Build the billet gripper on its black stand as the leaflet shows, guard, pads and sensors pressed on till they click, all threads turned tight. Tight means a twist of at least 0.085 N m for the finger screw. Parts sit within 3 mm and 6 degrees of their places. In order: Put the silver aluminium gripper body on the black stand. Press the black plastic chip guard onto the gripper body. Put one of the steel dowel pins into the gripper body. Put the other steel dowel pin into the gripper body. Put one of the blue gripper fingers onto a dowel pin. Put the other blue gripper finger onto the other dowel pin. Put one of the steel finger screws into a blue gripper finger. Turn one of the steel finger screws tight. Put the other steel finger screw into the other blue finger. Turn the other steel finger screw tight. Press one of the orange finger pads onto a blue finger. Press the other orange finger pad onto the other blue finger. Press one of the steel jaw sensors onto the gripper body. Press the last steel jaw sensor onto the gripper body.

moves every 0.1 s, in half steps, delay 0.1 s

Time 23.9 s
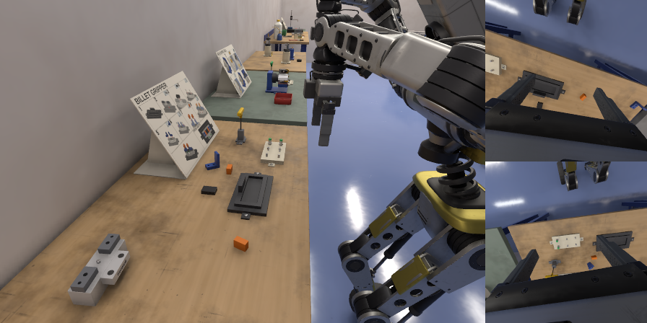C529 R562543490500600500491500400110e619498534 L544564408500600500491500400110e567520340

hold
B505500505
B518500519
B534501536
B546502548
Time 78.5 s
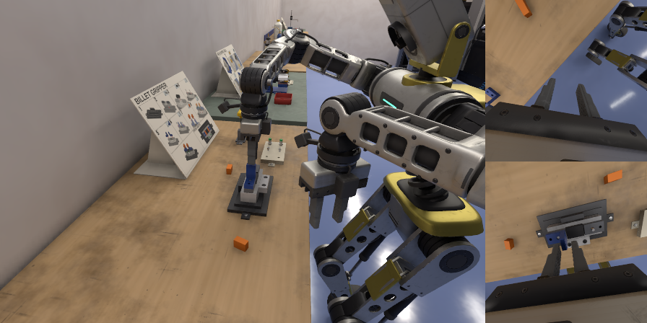C529 R507592428499600500519500598021e538525493 L538591359500600500592499539040e581540301

R559484582 L451506431499424501500
R563492586 L452508430499424501500e513502496
R564498588 L452508430500424500500
R564500588 L451508431500424500500
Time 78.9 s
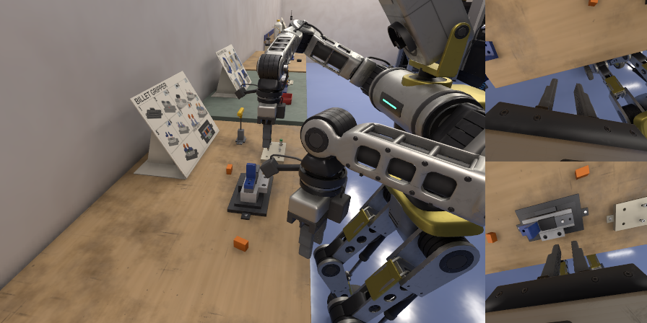C529 R518587445499600500519500598021e546520510 L528592344500600501557499582032e584542299

R563502589 L451510431497424500500
R564504588 L451510431497424500500
R564508588 L451512431499424501500
R562508585 L452514432499424501500
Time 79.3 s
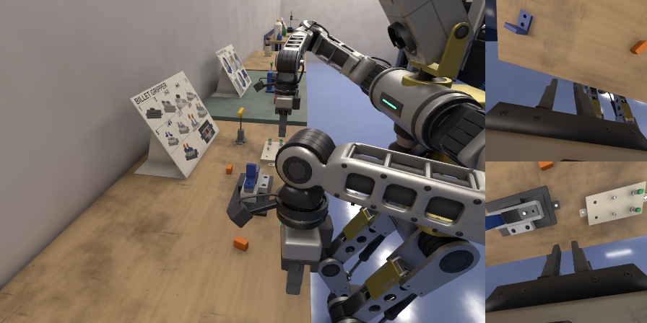C529 R532588463499600500519501598021e559522530 L517594328501600500503500600032e583542299

R559508582 L452514432499424501500
R551508571e576532557 L452516432500424500500e473490512
R538506552 L452518432500424500500
R523504530 L454522434499426501500
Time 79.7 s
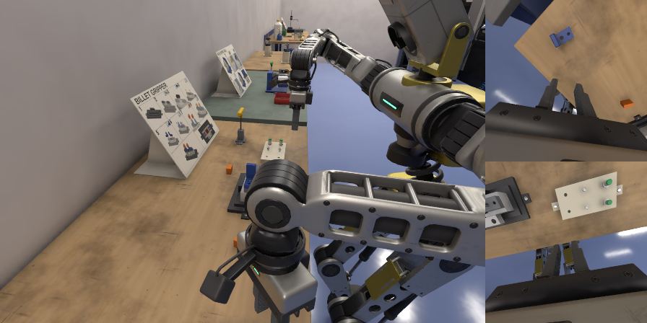C529 R544589480499600499519501598021e576530545 L507598314501600501448500586032e578542301

R510502513 L459528440499430501500
L467528454499442501500
L479528473499458501500
L489520488499474501500
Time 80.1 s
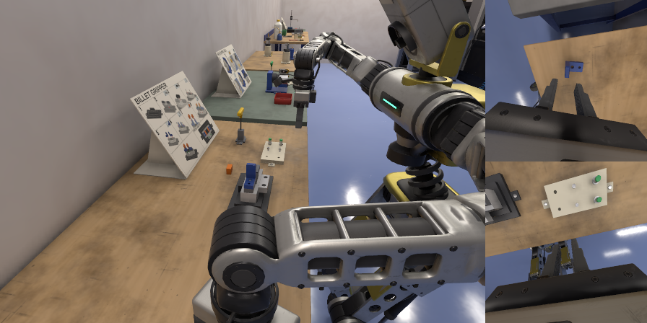C529 R547590484500600500519500598021e581532548 L499603301500600500413500549032e571542305

L496510496
L497502500500498500500
hold
hold
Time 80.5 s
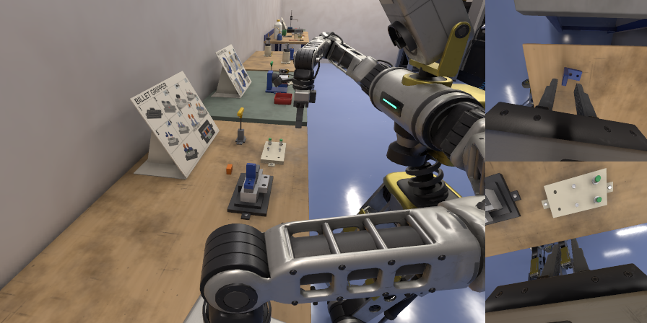C529 R547590484500600500519500598021e580532548 L498606299500600500408500538032e569543305

L503516500
L503532500
L503544500
L500546500
